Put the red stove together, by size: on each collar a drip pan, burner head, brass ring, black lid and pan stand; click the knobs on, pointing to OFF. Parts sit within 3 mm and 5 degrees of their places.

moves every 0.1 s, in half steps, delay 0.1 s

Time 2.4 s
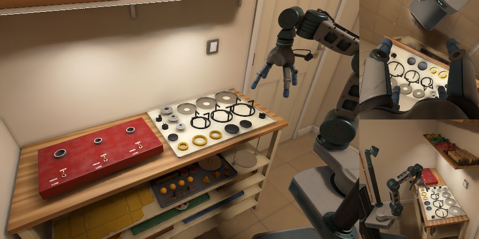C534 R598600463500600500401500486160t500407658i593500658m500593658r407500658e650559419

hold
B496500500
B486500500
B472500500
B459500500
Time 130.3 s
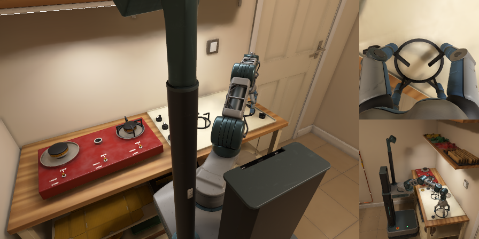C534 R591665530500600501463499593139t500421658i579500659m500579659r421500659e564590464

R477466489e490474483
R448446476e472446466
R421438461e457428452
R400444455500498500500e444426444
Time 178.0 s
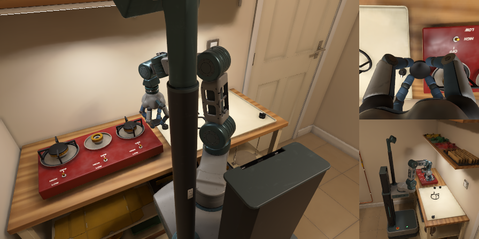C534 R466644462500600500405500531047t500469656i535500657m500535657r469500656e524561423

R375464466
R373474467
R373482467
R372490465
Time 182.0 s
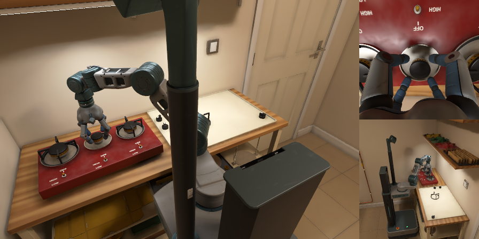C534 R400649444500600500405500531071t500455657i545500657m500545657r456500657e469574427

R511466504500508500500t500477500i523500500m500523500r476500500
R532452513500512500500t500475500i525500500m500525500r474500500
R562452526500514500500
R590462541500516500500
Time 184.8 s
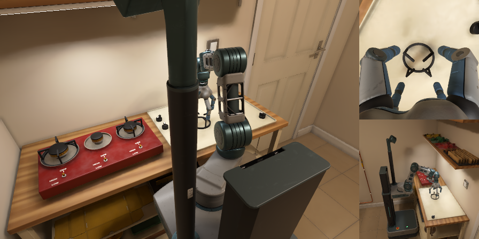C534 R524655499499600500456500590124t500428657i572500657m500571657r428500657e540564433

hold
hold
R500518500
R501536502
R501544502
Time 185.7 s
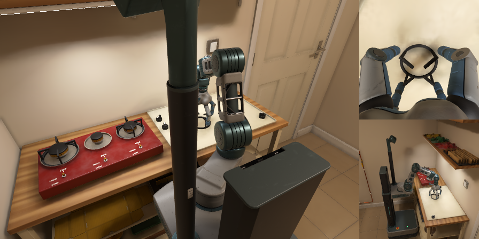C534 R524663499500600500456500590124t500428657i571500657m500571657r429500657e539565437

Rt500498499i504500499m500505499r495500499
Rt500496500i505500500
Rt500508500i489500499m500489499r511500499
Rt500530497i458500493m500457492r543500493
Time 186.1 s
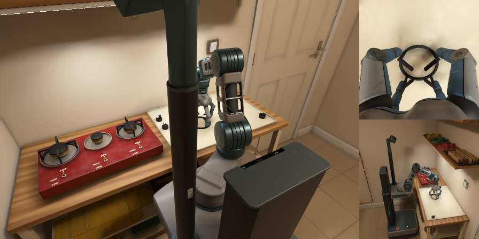C534 R524666499499600500456500590115t500432657i567500657m500566657r433500657e539565437

Rt500546489i435500477m500435477r565500477
Rt500550485i430500470m500431469r569500470
hold
Rt500548486
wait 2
R496476498499498498500
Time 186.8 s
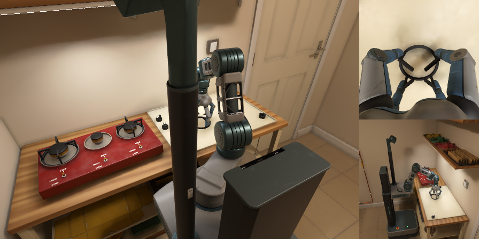C534 R524666499499600500456499590106t500437657i563500658m500562657r438500657e539565437

R488450494
R461430484e498490467
R434426472
R411430461
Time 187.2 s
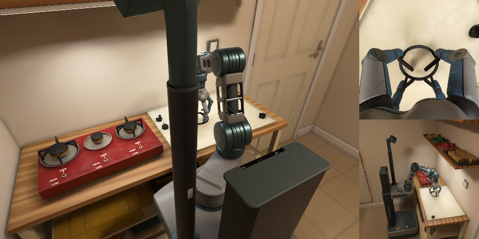C534 R518655497500600500455500590106t500437657i563500658m500562657r438500657e539564433

R399438458500498500500
R394448454
R393454452
R390458452498498501500
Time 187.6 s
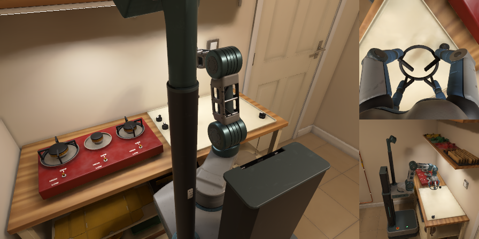C534 R498643488500600501455500589106t500437657i563500658m500562657r438500657e534562427

R390462452
R389466450
R389468450500498500500
R387470452
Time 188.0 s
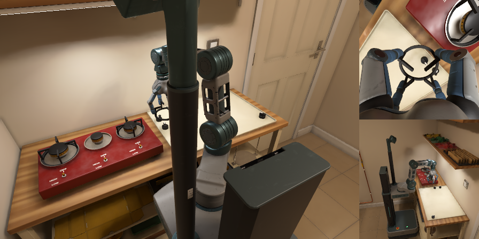C534 R474635477500600500454500589106t500437657i563500658m500562657r438500657e525561425

R387474452
R386478450498498501500
R386480450
R386484450
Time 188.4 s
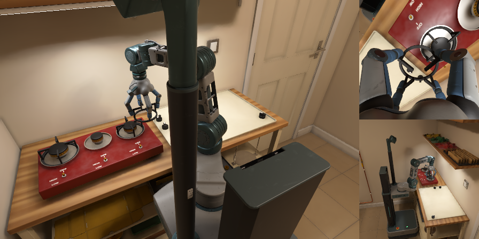C534 R451630467500600500453500588106t500437657i563500658m500562657r438500657e512561426

R386488450501498502500e422514508
R384494451501498502500
R386500450
R386510450
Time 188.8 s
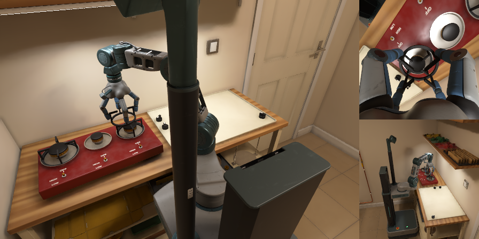C534 R429628458500600500452500588106t500437657i563500658m500562657r438500657e495564428

R389518450500498500500
R404532457
R419546465500498503500
R446554478
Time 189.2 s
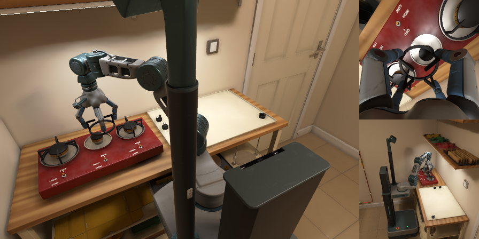C534 R404634446501600500452501588106t500437657i563500658m500562657r438500657e475570426

R472556489
R490546497
R500532500
R503516500
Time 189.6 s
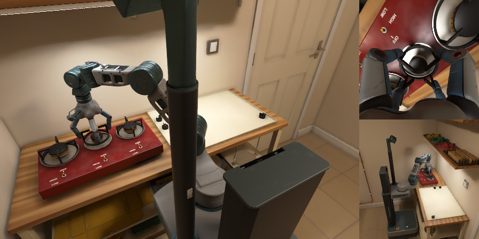C534 R398644444500600500451500587106t500437657i563500658m500562657r438500657e468573426

hold
hold
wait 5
R503498500
R503500500
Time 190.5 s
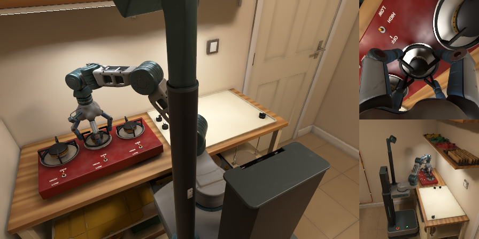C534 R399646444500600500451500587106t500437657i563500658m500562657r438500657e469573426

R501506502
R500510500
R500510500
R500510500
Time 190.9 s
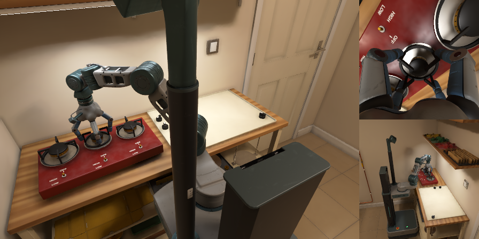C534 R399647444500600500451500587106t500437657i563500658m500562657r438500657e469573426

R500510500
R500510500
R500508500
R503506500
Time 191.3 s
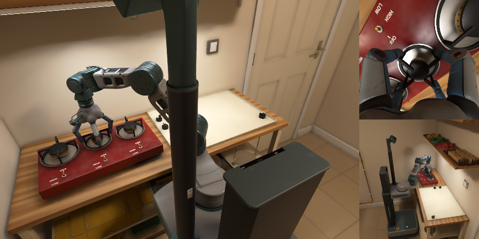C534 R399650444500600500451500587106t500437657i563500658m500562657r438500657e468574426

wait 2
R500500500
hold
Rt500535493i447501484m501448484r552501484
Rt500511500i484500499m500484499r516500499
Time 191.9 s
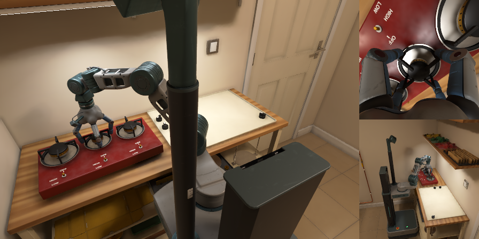C534 R399651444500600500451500587106t500437657i563500658m500562657r438500657e468574426

R500498500t500499500i501500500m500501500r499500500
Rt500497500i503500500m500503500r497500500
Rt500495500i505500500m500505500r495500500
Rt500491500i509500500m500510500r490500500
Rt500493500r492500500
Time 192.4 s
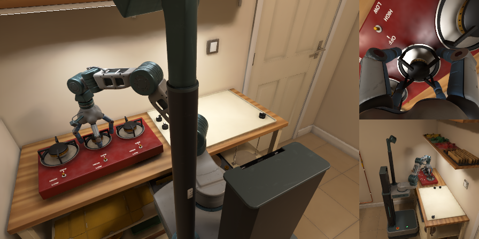C534 R399650444500600500451500587115t500432657i567500658m500566657r433500657e468574426

Rt500497500i504500500m500505500r495500500
Rr499500500
R500490500
R500476500
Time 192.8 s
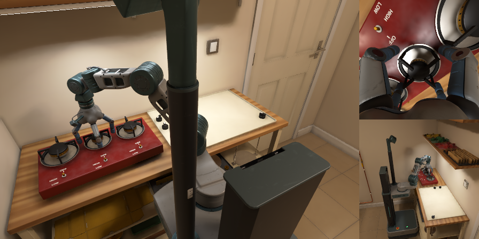C534 R399650444500600500451500587127t500427657i573500658m500573658r427500657e468574426

R501460502
R503448500t500502500i499500500m500499500r501500500
R512444506500502500500t500513500i488500500m500488500r512500500
R525448514502504499500t500513500
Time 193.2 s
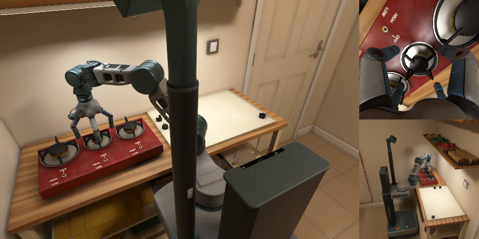C534 R399641444499600500451500587125t500428657i573500658m500572658r428500657e469572426

R545460527502506499500t500513500i489500500m500488500r512500500
R558470534500506500500t500513500i489500500m500488500r512500500
R568478542t500512500i488500500m500488500r512500500
R573486545499504498500t500512500i488500500m500488500r512500500
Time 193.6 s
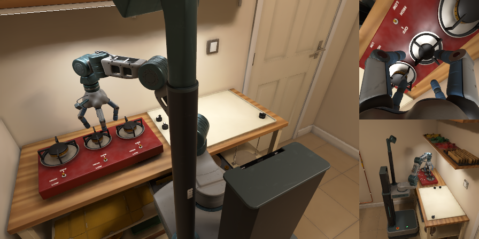C534 R407634449499600500454499589096t500444657i560500658m500559658r441500658e476569426

R575494544499506498500t500512500i488500500m500488500r512500500
R576500546500506500500t500512500i488500500m500488500r512500500
R576504546500506500500t500511500i487500500m500488500r512500500e560494513
R576506546500506500500t500504501i487500500m500487500r513500500
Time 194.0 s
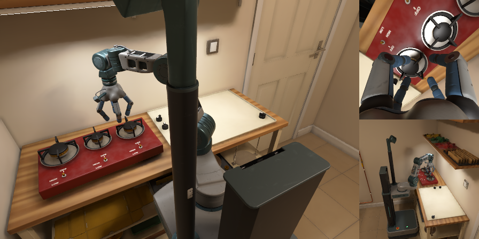C534 R425632460499600500458500591062t500461657i544500658m500543658r457500658e489565429

R576510546499506498500t500504500i494500500m500494500r505500500
R573512545499506498500t500503500i494500500m500495500r506500500
R572516544502506499500t500507498i492500497m500492497r508500497
R573520545502506499500t500515494i477500491m500478491r522500491
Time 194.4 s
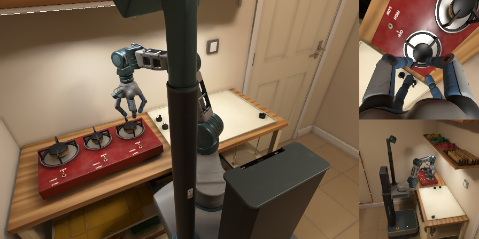C534 R440635469500600500462500593048t500467657i534500658m500534658r466500658e501564431

R574522543500506500500t500506498i490500497m500490497r509500497
R572526544500506500500t500495502i506500502m500506502r494500502
R571530542500506500500t500491504m500512505r488500505
R568532542500506500500
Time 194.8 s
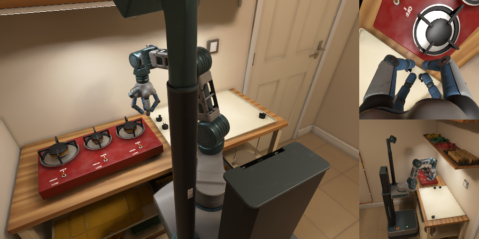C534 R454639477500600500465500594029t500474655i522500654m500522654r477500654e510563432

R563534538500506500500
R555536534
R545538527502504499500
R535538521502504499500
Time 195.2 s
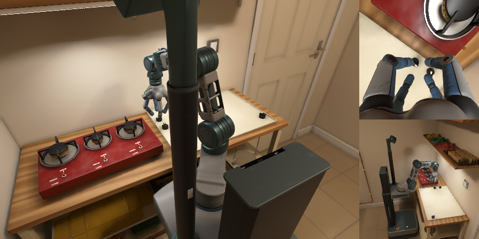C534 R467646485499600500469500595044t500468658i532500657m500531657r468500657e515564434

R526536515500504500500
R518532511500504500500
R510526507
R504520502
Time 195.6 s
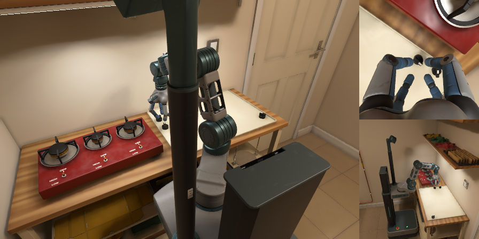C534 R473655489500600500472500596044t500468658i532500657m500531657r468500657e517565436

R503514500
hold
hold
hold
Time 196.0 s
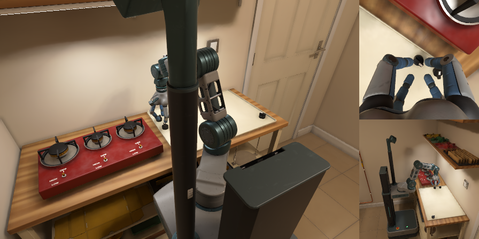C534 R474657489500600500472500596044t500468658i532500657m500531657r468500657e516565437

R502518499500498500500
R500536497500496500500
R500544497500496500500
R500540500500496500500t500501500
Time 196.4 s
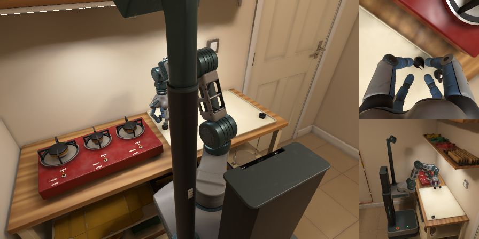C534 R474662489500600500470500596044t500468658i532500657m500531657r468500657e516566438

R500532500t500507498i492500498m500490497r509500497
R500524500t500502500i498500500m500499500r502500500
Rt500508497i488500496m500488496r512500496
Rt500498501i502500501m500503501r497500501
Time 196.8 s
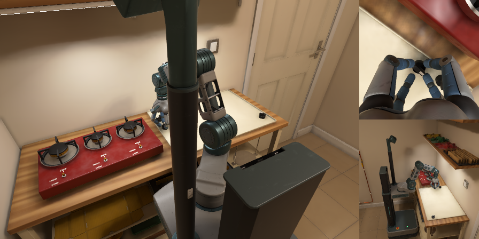C534 R474668489500600500469500595036t500472657i528500656m500527656r472500656e514567440

R500500500
Ri500500502r500500502e506504501
Ri498500501m500502501r502500501
Ri496500501
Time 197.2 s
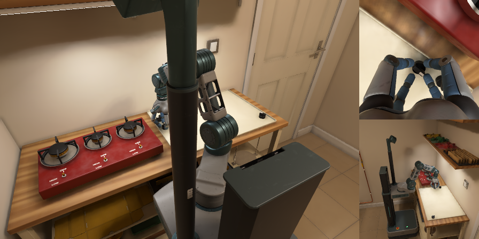C534 R474668489500600500469500595039t500471657i527500657m500529657r473500657e514567440

Ri496500500r504500500
Ri495500500r504500500
Ri495500500r504500500
Ri495500500r504500500
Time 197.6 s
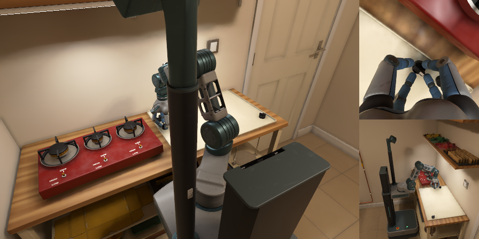C534 R474668489500600500469500595040t500470658i522500657m500530658r477500657e514568440

Ri495500500r504500500
Ri499500500r505500500
Ri501500500r505500500
Rr506500500
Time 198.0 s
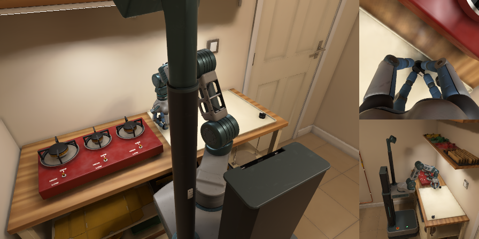C534 R474668489500600500469500595040t500470658i520500658m500530658r480500658e514568440

Rr506500500
Rr506500499
Rr507500499
R500502500r507500500
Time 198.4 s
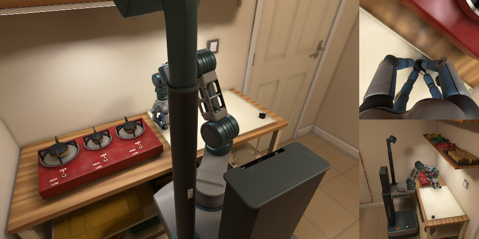C534 R474668489500600500469500595040t500470658i521500658m500530658r486500658e515568440

Rt500501500i498500500m500499500r502500500
Rt500509496i484500492m500486494r514500491
Rt500518491i471500483m500472486r526500481
Rt500523488i462500475m500466480r535500473
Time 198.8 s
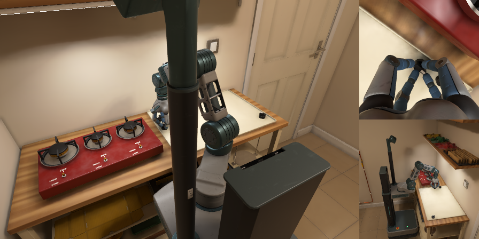C534 R474668489500600500469500595032t500474656i522500658m500524656r487500658e515567440

Ri462500475
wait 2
R500480500
R498452497
R489424486500498500500
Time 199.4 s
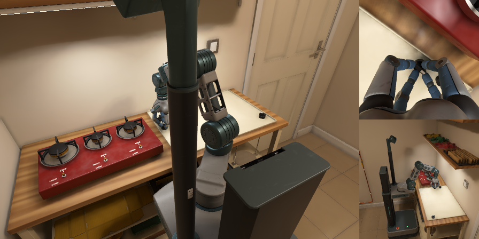C534 R474667489500600500469500595029t500475656i522500658m500523655r487500658e515567440

R477412469500496500500
R460412450499494498500
R446422433499494498500
R436436420500494500500
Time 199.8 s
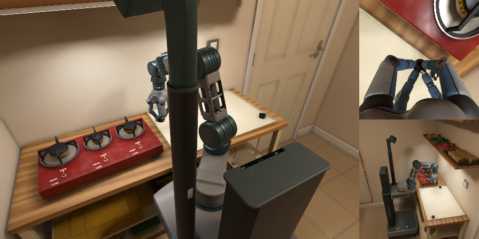C534 R470650483500600500467500594029t500475656i522500658m500523655r487500658e517563433

R433448413500494500500
R431460409499494498500
R428468409497494500500
R427474407498494501500
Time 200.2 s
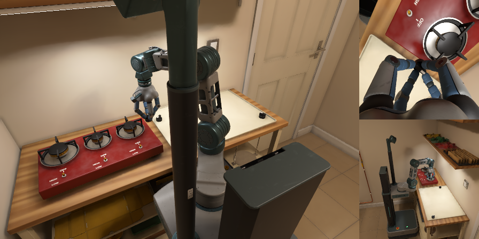C534 R458639468500600501463499593029t500475656i522500658m500523655r487500658e515561425

R428478406500492500500
R427486405499492498500
R423490405498492501500
R425494406498494501500
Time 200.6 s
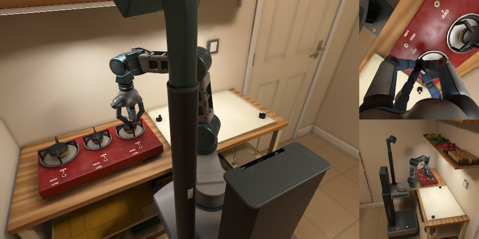C534 R441633446500600501458500591029t500475656i522500658m500523655r487500658e508561422

R428500406500494500500
R434506414500494500500
R440510425498494501500
R452514438498494501500e457510492
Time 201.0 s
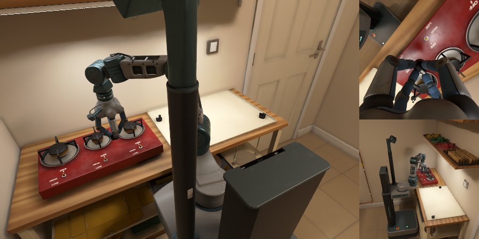C534 R425633426501600501454500589029t500475656i522500658m500523655r487500658e497561418

R463520453
R477522469
R487520482
R495512494
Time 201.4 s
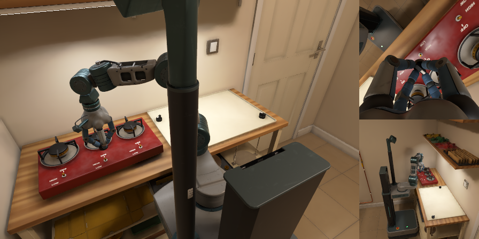C534 R417637416501600500452500588029t500475656i522500658m500523655r487500658e489563416

R500504500
hold
hold
hold
hold
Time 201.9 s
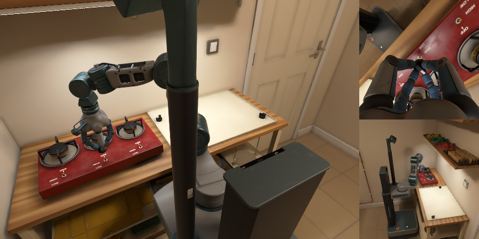C534 R417639415500600500452500588029t500475656i522500658m500523655r487500658e488563416

hold
R500512500
R500524500500502500500
R500534500
R501538502
